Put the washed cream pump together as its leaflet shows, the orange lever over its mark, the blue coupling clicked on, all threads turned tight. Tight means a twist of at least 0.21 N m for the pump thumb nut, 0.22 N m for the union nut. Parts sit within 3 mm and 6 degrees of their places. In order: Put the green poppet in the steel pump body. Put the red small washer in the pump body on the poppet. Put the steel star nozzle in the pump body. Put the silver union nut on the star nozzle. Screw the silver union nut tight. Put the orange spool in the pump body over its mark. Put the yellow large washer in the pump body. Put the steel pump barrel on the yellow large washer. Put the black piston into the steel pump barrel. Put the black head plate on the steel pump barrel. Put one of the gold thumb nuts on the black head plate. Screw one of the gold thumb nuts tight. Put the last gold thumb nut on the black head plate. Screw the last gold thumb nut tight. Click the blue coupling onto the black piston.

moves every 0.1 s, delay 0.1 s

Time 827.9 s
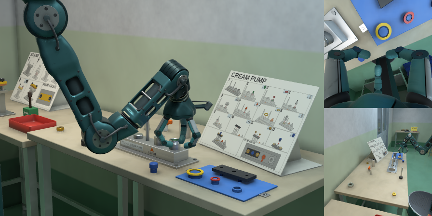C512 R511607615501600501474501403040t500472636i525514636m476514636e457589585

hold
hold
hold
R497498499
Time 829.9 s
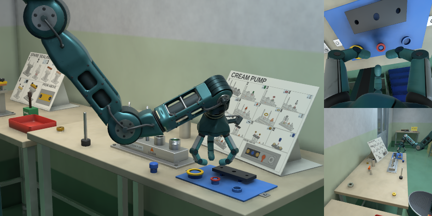C512 R536616601500600500503500400040t500472636i525514636m476514636e474581579

R505506497500498500500
hold
hold
R500500500
hold
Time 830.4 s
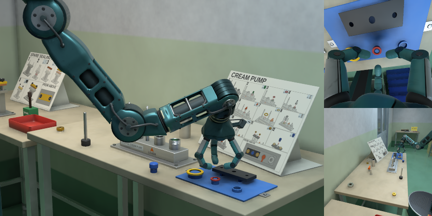C512 R538618600500600500506500400040t500472636i525514636m476514636e476579578

hold
R498503501499500499500
R497507502
R497510501
R499511500
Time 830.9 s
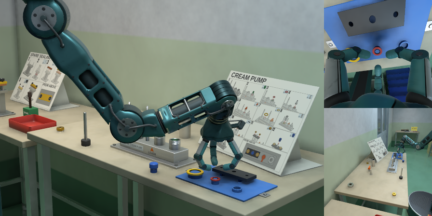C512 R538619600501600500506500400040t500472636i525514636m476514636e475580579

R500515500
R500517500
R500514500
R500508500
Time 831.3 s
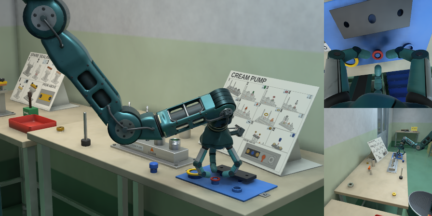C512 R538625600500600499506499400040t500472636i525514636m476514636e474581579

R500503500
R500501500
hold
hold
Rt500506500i496498500m504498500
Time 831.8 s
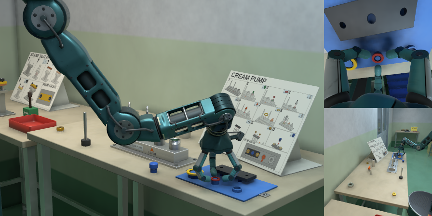C512 R538628600500600499506499400040t500472636i525514636m476514636e473581579

hold
Rt500505500i496498500m504498500
Rt500503500i496498500m504497500
Rt500502500i496498500m504498500
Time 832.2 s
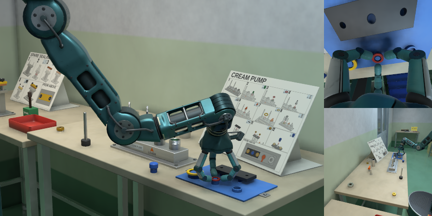C512 R538627600501600499506499400030t500478636i521512636m480512636e473581579

Rt500503500i496498500m504497500
Rt500503500i496497500m504497500
Rt500501500i499500500m501500500
Rt500500499i497498498m503498498
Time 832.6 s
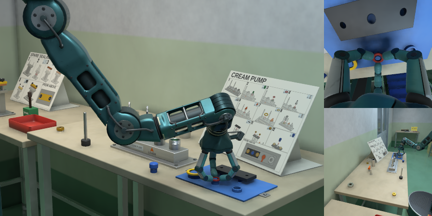C512 R538627600501600499506499400023t500480637i517510637m483510637e473581579

Rt500502497i495497496m505497496
R500499500t500502498
R500495500i496498498
R499490502m504498498
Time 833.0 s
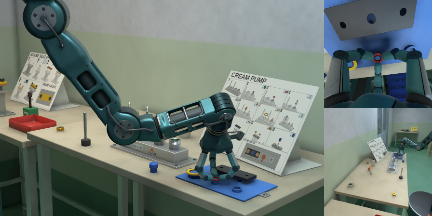C512 R538627600500600499506499400023t500480636i517510636m484509636e474581579

R497486506
R494483513500501500500
R489481521500503500500
R484480530500504500500
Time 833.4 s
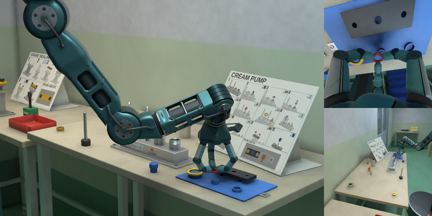C512 R536621604501600500504499400022t500480636i517510636m484509636e473581580

R480481538500504500500
R478485544500504501500
R476490547500504501500
R476493547501504500500
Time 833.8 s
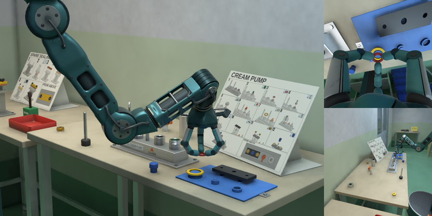C512 R527613620500600499498499400022t500480636i517510636m484509636e470583586

R476493547501504500500
R477492546500504500500
R479490543500503500500
R482489537501503500500
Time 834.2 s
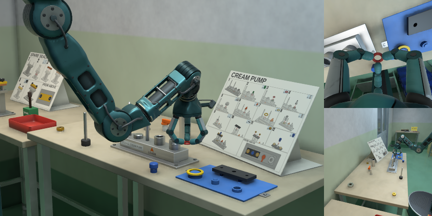C512 R517610640500600499493499400022t500480636i517510636m484509636e465584595

R485489531
R488492525500502500500
R491496520
R494501513
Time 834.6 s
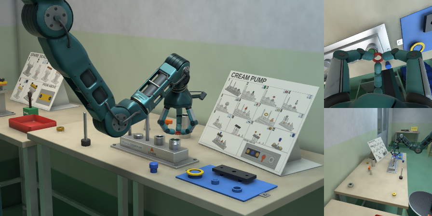C512 R511607653501600499489499401022t500480636i517510636m484509636e463582602

R497504506501500500500
R499505502
hold
hold
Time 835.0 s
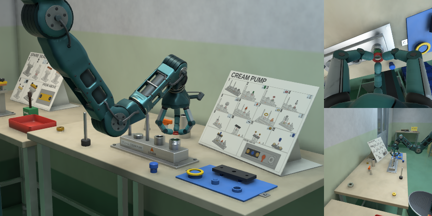C512 R510608655500600500489500401022t500480636i517510636m484509636e462582603

Rt500502499i497497497m503497497
hold
hold
R499503500i497497498m503497498
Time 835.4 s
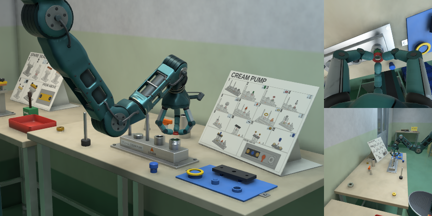C512 R510608655500600500489500401022t500480636i517510636m484509636e462582603

R498507500i497497498m503497498
R498510500i497497498m503497498
R499511500i497497498m503497498
R499509500i497497498m503497498
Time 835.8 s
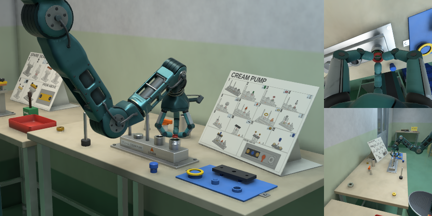C512 R510611655500600500489500401023t500480636i517510636m484509636e461583602

R500506500i497497498m503497498
Ri497497498m503497498
Ri497497498m503497498
Ri497497498m503497498
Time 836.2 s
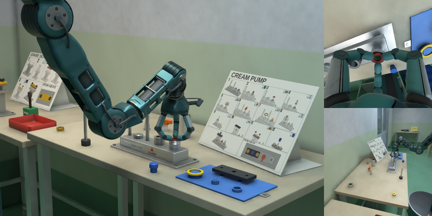C512 R509613655501600500489500401023t500480636i517510636m484509636e460584602

Ri497497498m503497498
R500500500500501501500i498497498m502498498
Rt500501500i499499500m501499500
R501499500500500500500t500499500i501500500m499500500
Rt500498500i501501500m499501500
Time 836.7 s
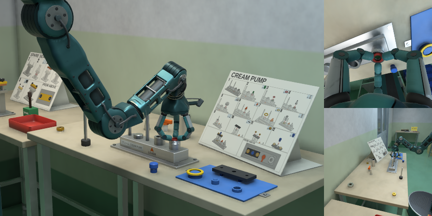C512 R509613655500600500489500401023t500480636i517510636m483510636e460584602

R500499500t500497500i502501500m498501500
R500496500t500494500i505503500m494504500
R500493500i505503500
R500489500
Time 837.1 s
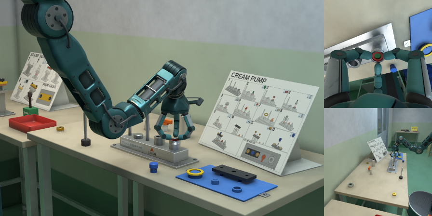C512 R510612655500600500489500401031t500475636i520512636m480512636e460584602

R500488500
R500490500
R500493500
hold
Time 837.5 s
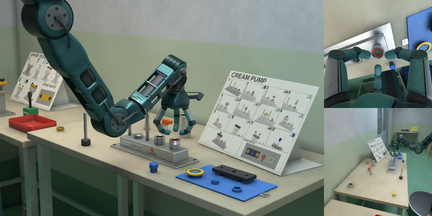C512 R510608655500600500489500401037t500473636i523513636m477513636e462583603

hold
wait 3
Rt500498503i502501503m498501503
Rt500486511i513507511m488507511
Rt500469516i531518517m470517517
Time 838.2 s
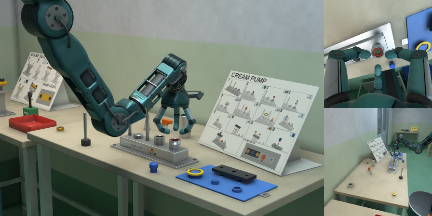C512 R510607655500600500489500401040t500471638i524514638m476514638e462582603

Rt500458513i540523513m460523513
Rt500459504i535520504m464521504
Ri521512499
hold
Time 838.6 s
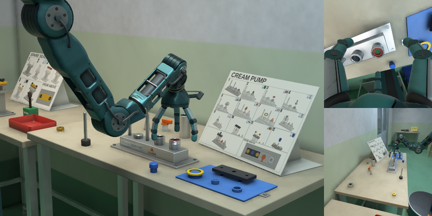C512 R510607655500600500489500401138t500422653i567539654m433539654e462582603

Rm497502499
Rt500499500
hold
R501499502t500511501i495497500m505497500
R503498504500502500500t500513500i490494500m510494500
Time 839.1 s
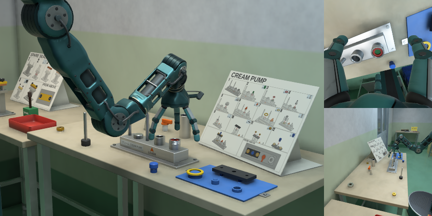C512 R510607655500600500489500401148t500416652i572542653m428542652e462582603

R508497508500504500500t500511500i490494500m510494500
R514497513500507500500t500506500i491495500m509495500
R521497520500509500500t500505500i491495500m510494500
R528498526500512500500t500504500i491495500m510494500
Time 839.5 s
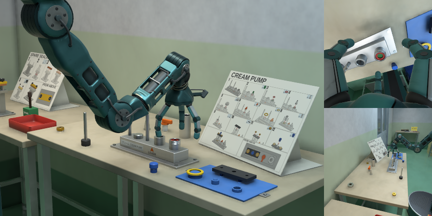C512 R514606659500600500482500402121t500431653i560535653m440534653e464580606

R531499529500514500500t500505500i491495500m510494500
R530500529500515499500t500507500i491495500m510494500
R528500526500514499500t500508500i490494500m510494500
R524499523501511499500t500508500i490494500m510494500
